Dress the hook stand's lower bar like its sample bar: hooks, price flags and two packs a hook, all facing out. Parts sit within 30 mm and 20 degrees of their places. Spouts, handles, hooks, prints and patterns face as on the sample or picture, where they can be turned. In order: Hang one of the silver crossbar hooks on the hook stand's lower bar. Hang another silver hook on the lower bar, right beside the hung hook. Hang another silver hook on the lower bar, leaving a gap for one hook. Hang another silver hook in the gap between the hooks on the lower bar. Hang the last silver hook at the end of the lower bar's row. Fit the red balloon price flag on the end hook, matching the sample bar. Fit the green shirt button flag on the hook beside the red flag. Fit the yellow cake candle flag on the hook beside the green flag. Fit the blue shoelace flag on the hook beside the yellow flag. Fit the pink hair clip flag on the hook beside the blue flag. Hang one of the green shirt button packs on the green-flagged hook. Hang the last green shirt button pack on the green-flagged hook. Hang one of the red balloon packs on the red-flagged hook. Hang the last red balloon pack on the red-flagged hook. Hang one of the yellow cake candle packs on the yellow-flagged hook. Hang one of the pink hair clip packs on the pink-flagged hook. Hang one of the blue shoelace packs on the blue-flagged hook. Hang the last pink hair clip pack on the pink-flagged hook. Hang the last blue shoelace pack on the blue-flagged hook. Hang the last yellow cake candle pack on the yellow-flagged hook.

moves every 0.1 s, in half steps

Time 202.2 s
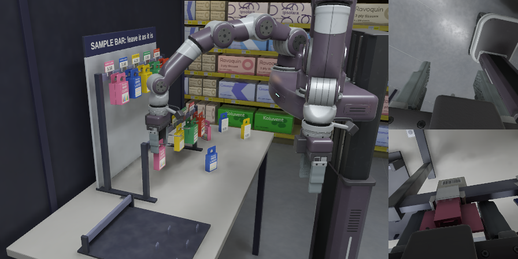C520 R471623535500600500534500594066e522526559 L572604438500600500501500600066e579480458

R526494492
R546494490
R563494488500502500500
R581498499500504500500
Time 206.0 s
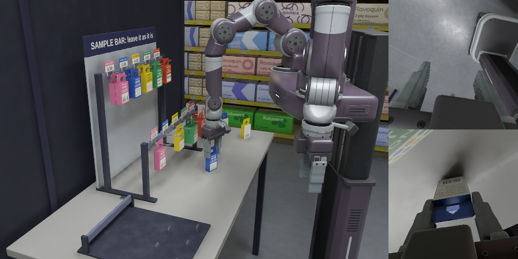C520 R521651584501600500569499572054e528525585 L572604438500600500501500600066e579480457

R502502502500500500497
hold
hold
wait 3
R502488500
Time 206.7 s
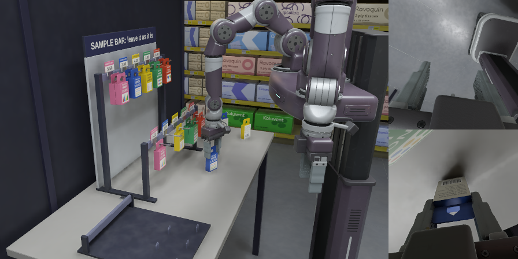C520 R521652584501600500569499572052e528525585 L572604438500600500501500600066e579480457

R502474500
R499460496e497462495 Le500500502
R494450489500496500500e502452490 Le499500504
R482440473500490500500e522446479
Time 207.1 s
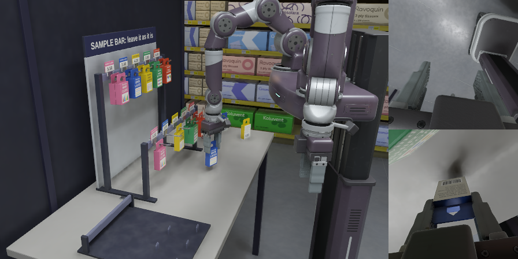C520 R520644582500600500569500573052e528517584 L572604438500600500501500600066e579480458

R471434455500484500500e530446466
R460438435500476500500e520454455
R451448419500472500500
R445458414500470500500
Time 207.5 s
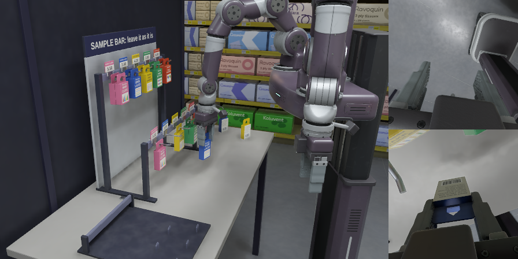C520 R512631569500600501556500583052e533507575 L572604438500600500501500600066e579480457

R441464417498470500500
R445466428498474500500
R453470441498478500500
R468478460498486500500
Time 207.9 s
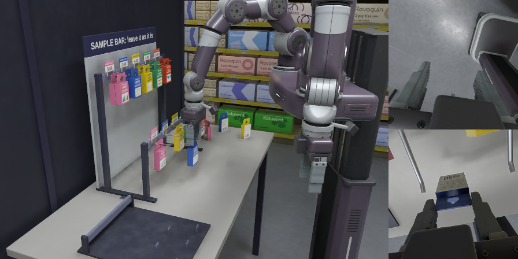C520 R501624553500600500538500592051e532506566 L572604438500600500501500600066e579480458

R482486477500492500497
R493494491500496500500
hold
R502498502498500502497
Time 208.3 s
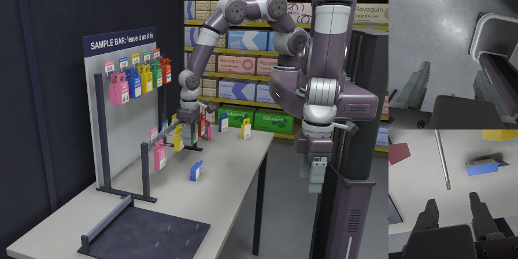C520 R498622549501600500535499594048e532507565 L572604438500600500501500600066e579480458

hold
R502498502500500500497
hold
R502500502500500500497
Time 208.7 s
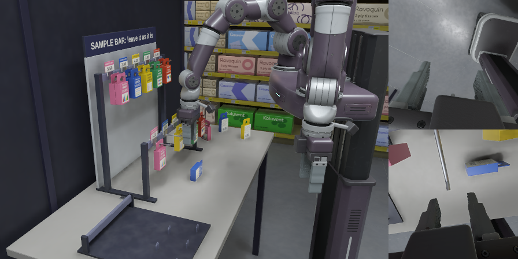C520 R498622549500600500535500594042e532506565 L572604438500600500501500600066e579480457

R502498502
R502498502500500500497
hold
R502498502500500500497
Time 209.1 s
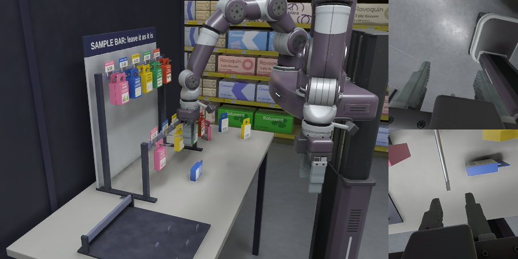C520 R498622549500600500535500594036e532507565 L572604438500600500501500600066e579480457

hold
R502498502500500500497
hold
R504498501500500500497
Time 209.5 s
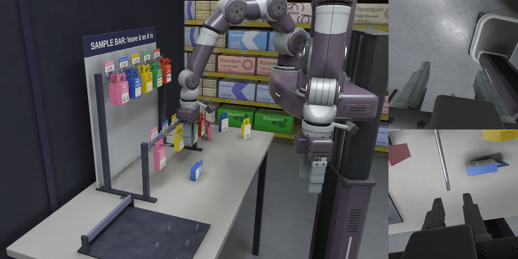C520 R498622549501600500535500594029e532507565 L572604438500600500501500600066e579480457

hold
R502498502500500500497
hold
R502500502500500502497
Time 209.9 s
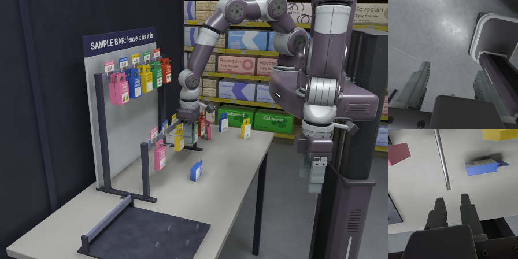C520 R498622549501600500535499594023e532506565 L572604438500600500501500600066e579480457

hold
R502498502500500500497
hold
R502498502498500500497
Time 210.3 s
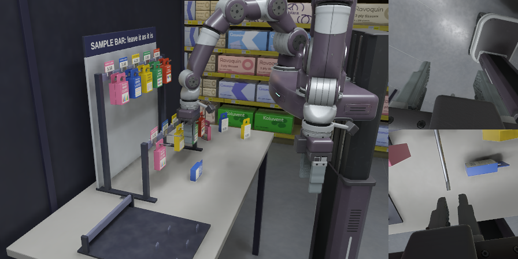C520 R498622549500600500535499594017e532507565 L572604438500600500501500600066e579480457

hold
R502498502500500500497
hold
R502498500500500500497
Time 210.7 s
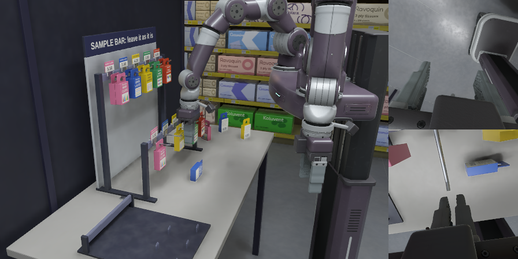C520 R498622549500600500535500594011e532506565 L572604438500600500501500600066e579480457

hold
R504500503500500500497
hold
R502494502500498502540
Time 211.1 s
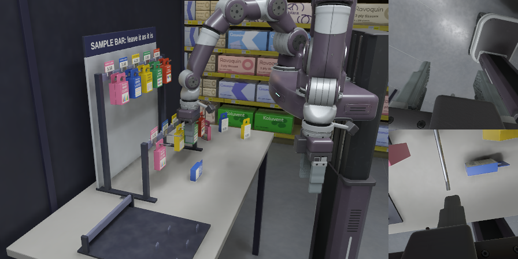C520 R498622549501600500535500594000e532507565 L572604438500600500501500600066e579480457

R500466502499486504540
R500436502497470506540
R502426502497456508518
R503430505499448508500
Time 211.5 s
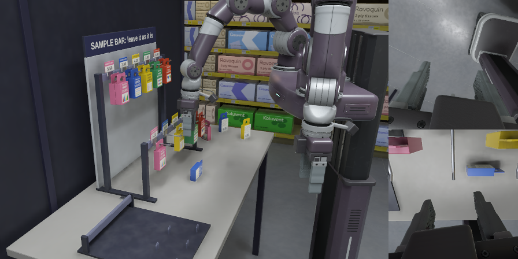C520 R498613549497600498520502598059e536497567 L572604438500600500501500600066e579480457

R505440507501440506500
R505448509503436505500
R506460513503436505500
R508472515503440505500
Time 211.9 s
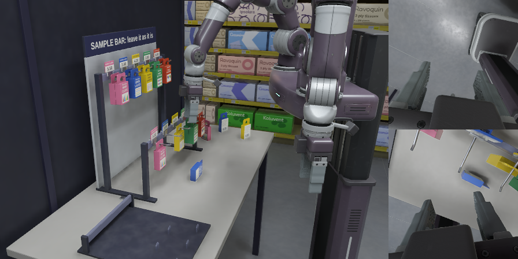C520 R499600551493600497469501595059e542488570 L572604438500600500501500600066e579480457

R509482518503456509500
R509488520500474512500
R509494520497488516500
R509498520495498517500
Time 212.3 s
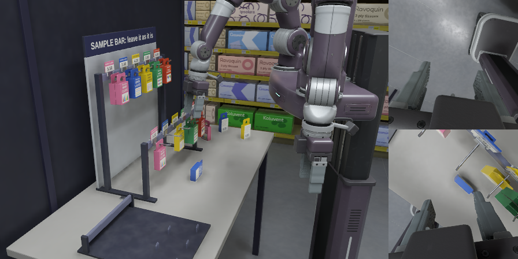C520 R500597554485599494448497585059e546484573 L572604438500600500501500600066e579480457

R511504522493502515500
R510510524493504515500
R512514526495506515500
R512518524496506513500
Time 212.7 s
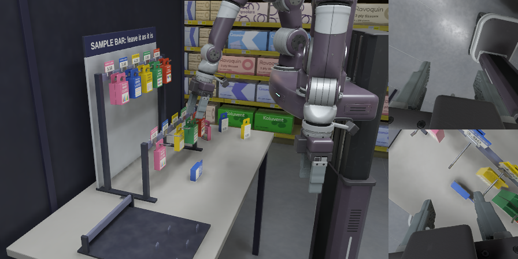C520 R502600559473596491450494587059e549484576 L572604438500600500501500600066e579480457

R512522524496506512500
R514526527496506512500
R511528528496506512500
R511532528496506512500
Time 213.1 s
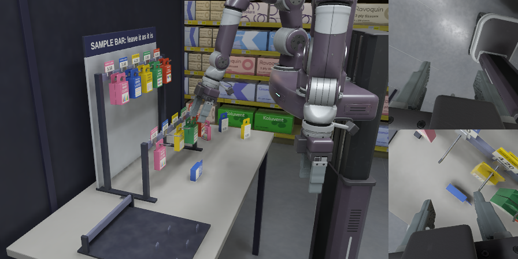C520 R504605564464593489455493589059e548487578 L572604438500600500501500600066e579480457

R512536526498504510500
R512538524498500510500
R512540524500492510500
R512542522500484510500
